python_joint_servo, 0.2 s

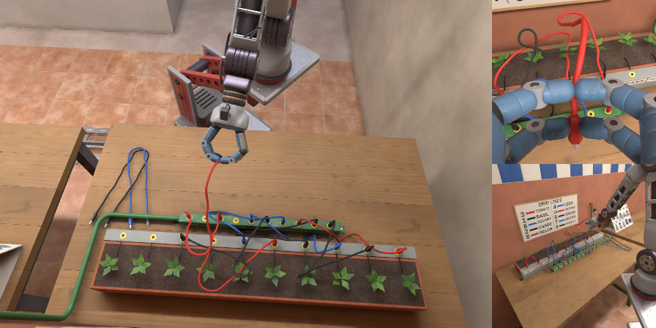R joints 63 8 136 -6 -17 93, 519 -492 297, 39 -70 -60, -86 -50 3, 0, tips 19 -6 130, 18 8 131, -18 11 129, -18 -11 129. Torso joints 450. Base. Camera 810 -717 939, -33 36 -87, 72 69 1
arm.servo_j([1.106, 0.134, 2.369, -0.109, -0.296, 1.615])
arm.gripper.move(0.000)
arm.move_thumb(0.019, -0.006, 0.130)
arm.move_index(0.018, 0.008, 0.131)
arm.move_middle(-0.018, 0.011, 0.129)
arm.move_ring(-0.018, -0.011, 0.129)
torso.move(0.450)
base.move(0.000, 0.000, 0.000)

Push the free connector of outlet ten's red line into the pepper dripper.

arm.servo_j([1.156, 0.237, 2.318, -0.171, -0.613, 1.622])
arm.move_thumb(0.019, 0.011, 0.116)
arm.move_index(0.018, -0.021, 0.106)
arm.move_middle(-0.018, -0.015, 0.110)
arm.move_ring(-0.018, 0.017, 0.108)
